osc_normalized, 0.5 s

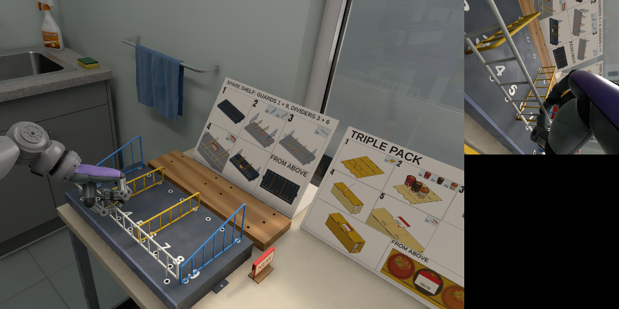R 606 229 962, 12 -56 -82, 98 18 2, 0, tips 18 40 103, 20 54 103, 7 32 70, -8 29 64, -17 31 57. Base. Camera 470 -341 1474, 51 68 -53, 82 -56 8

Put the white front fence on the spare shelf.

[0.020, 0.006, -0.055, -0.003, 0.003, 0.011, 1.00, 0.000, 0.000, 0.000, 0.000, 0.000, 0.000, 0.000, 0.000, 0.000, 0.000, 0.000, 0.000, 0.000, 0.000, 0.000, 0.000, 0.000, 0.000]
